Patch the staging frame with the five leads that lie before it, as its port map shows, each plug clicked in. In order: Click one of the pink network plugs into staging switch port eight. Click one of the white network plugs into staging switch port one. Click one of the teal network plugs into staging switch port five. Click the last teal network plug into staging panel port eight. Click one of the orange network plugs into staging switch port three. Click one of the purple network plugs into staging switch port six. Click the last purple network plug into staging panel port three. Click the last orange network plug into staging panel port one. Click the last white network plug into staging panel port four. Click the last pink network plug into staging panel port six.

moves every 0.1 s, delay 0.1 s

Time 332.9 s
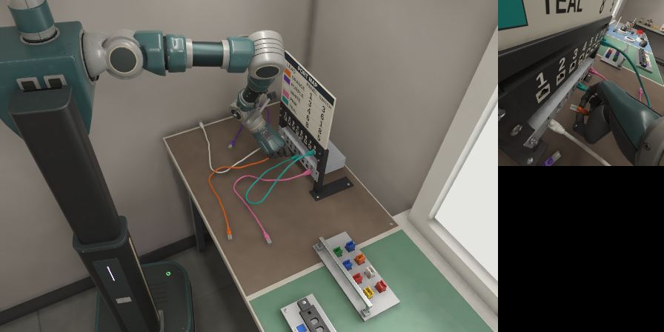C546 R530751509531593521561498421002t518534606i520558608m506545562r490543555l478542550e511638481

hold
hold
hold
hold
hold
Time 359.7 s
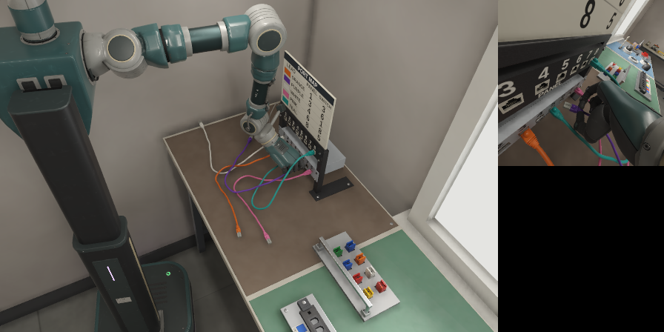C546 R538749488522597510575490434000t517536607i521555609m507545562r490544556l478542551e510625489

R500501501493498503500
R499501500495498502500
R499500500497498501500
hold
hold
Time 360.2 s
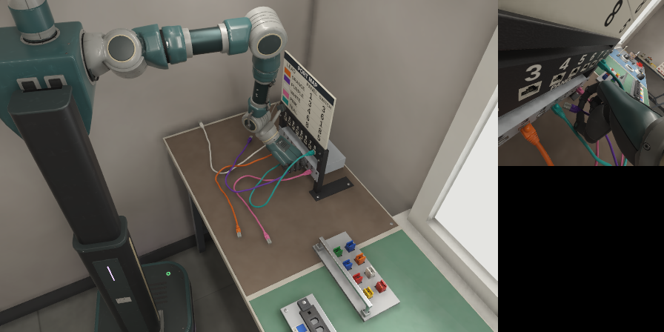C546 R538749488518598501577486438000t517536607i522555609m507545563r490544556l478542551e510626488

R499499499499500500500
hold
R499500500500500500500
hold
hold
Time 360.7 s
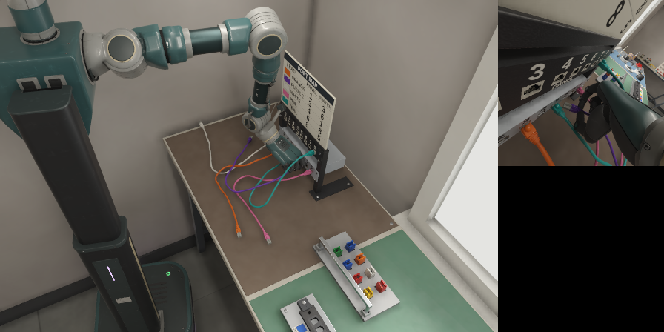C546 R538750488518598500577486438000t517536607i522555609m507545563r490544556l478542551e510627488

R499499499
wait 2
R500499498500499501500
R502499498500499502500
R503499498500499503500
R503499497501499503500
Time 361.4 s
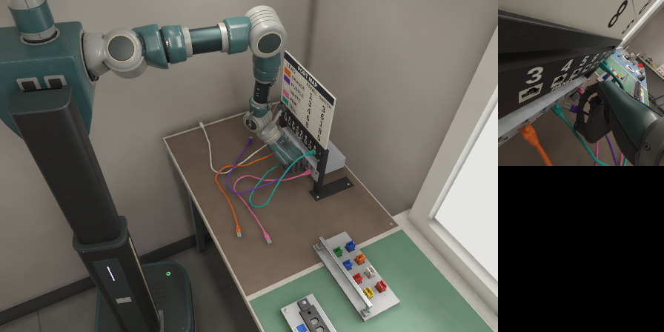C546 R539750488516599500578487439000t517536607i522555609m507545563r490544556l478542551e510626489

R503499497501498502500
R503498497500498502500
R503499498500499502500
R503499499501500501500t501512493i499488492
R502500499502500500500t502514492i500486491
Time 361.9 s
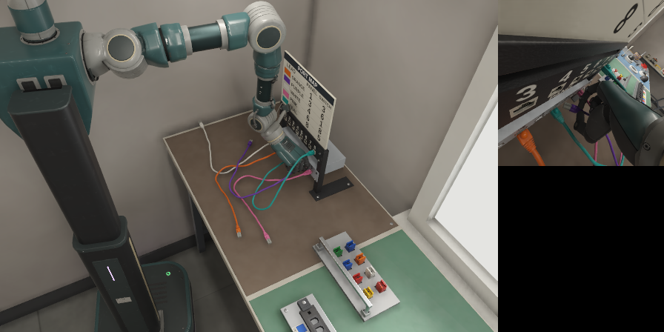C546 R541750487512599501580491441000t517536607i522555609m507545563r490544556l478542551e510624491

R501500499t502516490i500484489
R500499499501500499500t503518488i502482487
R500498499t503517490i503483488
R500498499t503518489i503482487
R501498498501499500500t504520487i504480485
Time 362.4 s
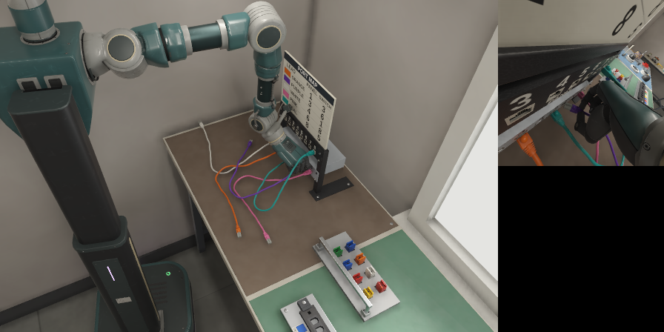C546 R542749487513599503580491440000t516536607i519555609m507545563r490544556l478542551e510624491

Rt505522485i505478483
hold
R500499499503501498500
R499500499507503496500
R497500498510505494500
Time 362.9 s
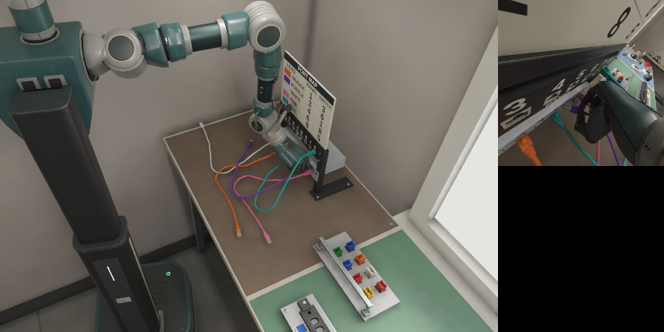C546 R542749487515599506579492440000t516536607i519555610m507545563r490544556l478542551e509624491

R496500499510507494500
R496500499510507494500
R497500500509507494500
R497500500507507494500t503518489i504482486r500500499
R497500500506508495500
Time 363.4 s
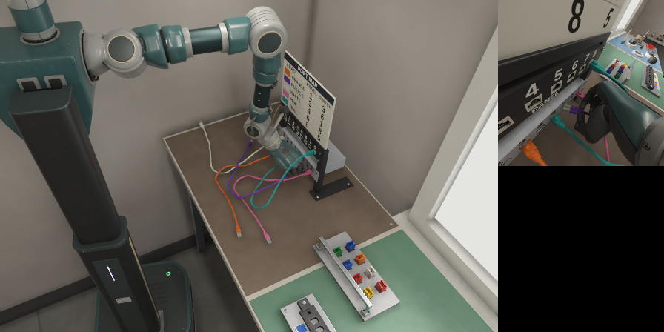C546 R542749488527594520571495430000t516536607i519555610m507545563r490544556l478542551e510626488

R497499500504506497500t504520487i505480484
Rt504519488i504481485
Rt504520487i505480484
Rt504522485i505478482
hold
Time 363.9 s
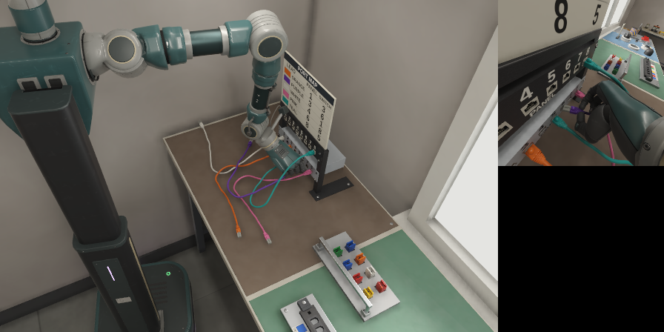C546 R541749488532592522566496425000t516536607i519555610m507545563r490544555l478542551e511628486

hold
R499499499500501499500
R499499501499504498500
R499499502499508498500
R498499503500511498500
R497499503501513499500
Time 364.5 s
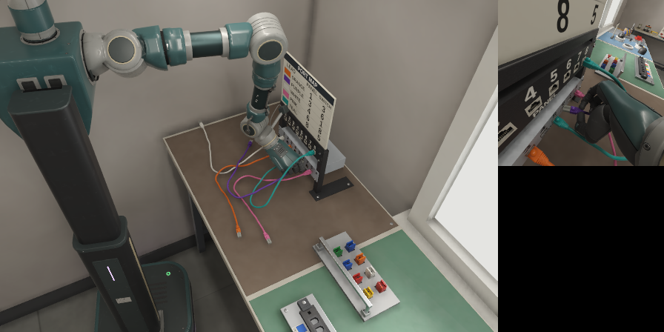C546 R541749489535592519560493420000t516536607i519555610m507545563r490544555l478542551e511629485

R497500502502513499500
R497500503503512499500t505521486i504480484
R498500503503509500500t506523485i505478483
R499500503503507501500
R500500504502505500500i505478482
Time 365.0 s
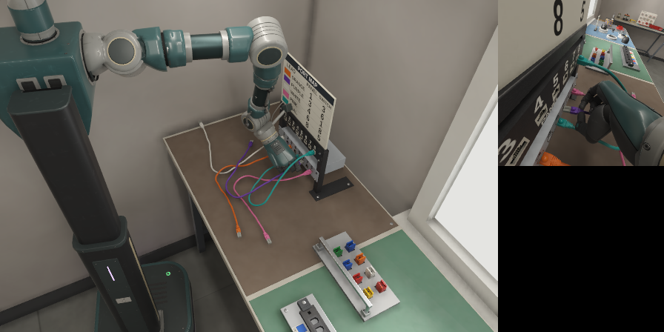C546 R540749490539591515544496410000t515537607i519555610m507545563r490544555l478542551e511631484

R501500503501504499500
R502500503502503499500
R503500504502502499500
R503500503502501499500
hold
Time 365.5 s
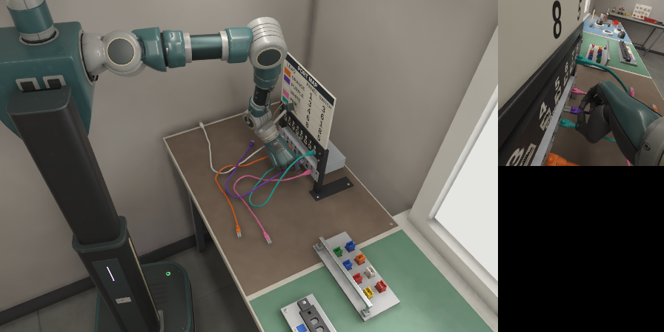C546 R541750491541590515539498408000t515537607i518555610m507545563r490544555l478542551e511631484

hold
hold
R503500504501501500500t506521486i505479483
R505500505503501501500t505518488i504481486
R505500505507501502500t505516490i504483488
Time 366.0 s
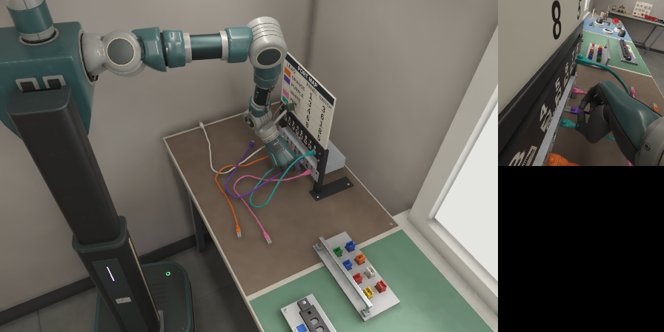C546 R541750492540590517538501408000t514537607i519555610m507545563r490544555l478542551e511630484

R504500504511501503500t505515491i503484489
R504500504512502503500t505513492i503485490
R504500504511502503500t505512493i503486491
R505499505508501501500i502487491
R506499506504500499500t505512494i502487492
